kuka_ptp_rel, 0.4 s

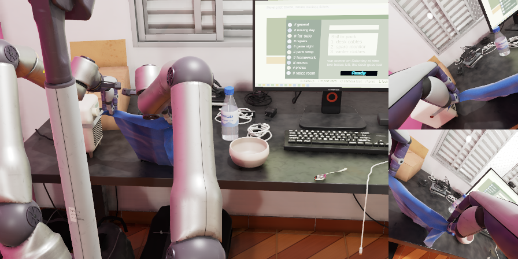R joints -37 47 95 -92 38 104, 622 101 976, 24 1 -97, 97 4 24, 0, tips 17 43 137, 23 57 138, 5 56 139, -12 53 133. L joints 5 24 110 -118 20 107, 637 311 976, 23 5 -97, -95 -20 -24, 0, tips 15 -41 138, 23 -55 138, 5 -55 139, -12 -53 134. Camera -775 -554 1675, 83 35 -43, 36 -93 -5

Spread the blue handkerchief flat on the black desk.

R: PTP_REL {A1 -4.46, A2 -5.80, A3 4.83, A4 -0.99, A5 2.91, A6 2.30}
R: GRIP(0.2)
L: PTP_REL {A1 0.53, A2 -10.35, A3 7.65, A4 -5.04, A5 -0.43, A6 3.86}
L: GRIP(0.1)
